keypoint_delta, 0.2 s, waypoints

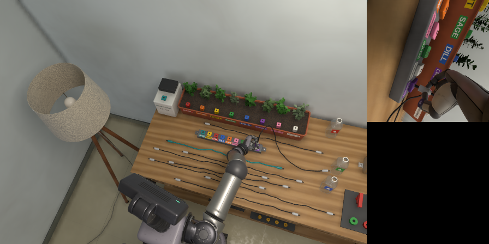R 178 1600 647, 86 50 3, -1 -4 100, 3, tips 15 28 90, 15 48 92, 5 38 53, -8 36 47. Base. Camera 2460, -13 89 45, 99 15 0

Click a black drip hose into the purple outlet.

R500504500499502505499502496t501506497i501493497m500500500r500500500 B500500500
